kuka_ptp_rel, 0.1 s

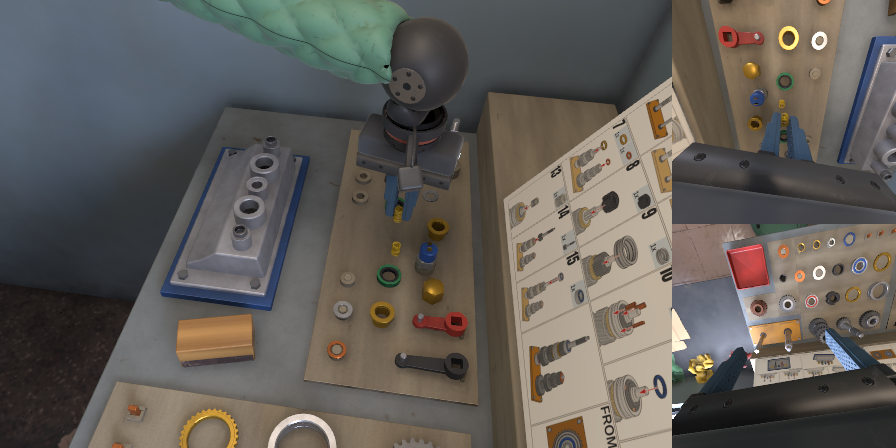R joints 109 43 -88 118 -71 96 -103, 632 -105 400, 0 0 -100, 0 100 0, 110. L joints 82 69 -89 93 86 -83 97, 776 571 107, 1 0 -100, -95 30 -1, 11. Torso joints 668. Base. Camera 710 112 601, -2 65 -76, 100 6 2

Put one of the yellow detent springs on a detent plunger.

R: PTP_REL {A1 0.02, A2 0.00, A3 0.02, A4 -0.05, A5 0.04, A6 0.03, A7 -0.04}
L: PTP_REL {A1 0.49, A2 1.85, A3 -0.67, A4 3.03, A5 0.11, A6 0.16, A7 -2.51}
L: GRIP(8.2)
